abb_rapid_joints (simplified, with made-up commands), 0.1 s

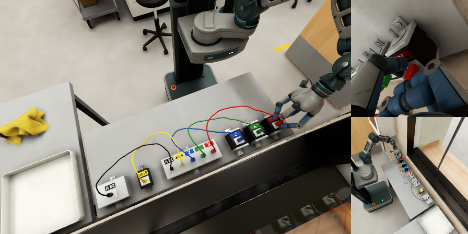R joints -69 48 39 94 41 40 -16, 568 138 81, 17 -47 -87, 98 17 10, 21, tips 0 -16 159, -17 0 122, 0 25 158, 23 0 93. Torso joints 518. Base. Camera 692 -316 717, -38 7 -92, 27 96 -4
MoveAbsJ [-69.0,47.6,38.7,93.7,40.8,40.3,-16.2], v10, fine, tool0;
g_MoveTo 21.4;
Set_thumb [0.0,-15.8,159.1];
Set_index [-17.1,0.0,121.6];
Set_middle [0.0,24.6,157.7];
Set_ring [22.6,0.0,93.3];
Set_torso [518.2];
Set_base [0.0,0.0,0.0];

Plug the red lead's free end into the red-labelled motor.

MoveAbsJ [-69.1,47.8,38.9,93.8,40.5,39.8,-15.9], v20, fine, tool0;
g_MoveTo 25.0;
Set_thumb [0.0,-25.1,157.0];
Set_index [-24.2,0.0,106.7];
Set_middle [0.0,20.2,157.2];
Set_ring [23.5,0.0,98.1];
Set_base [0.1,0.0,0.0];
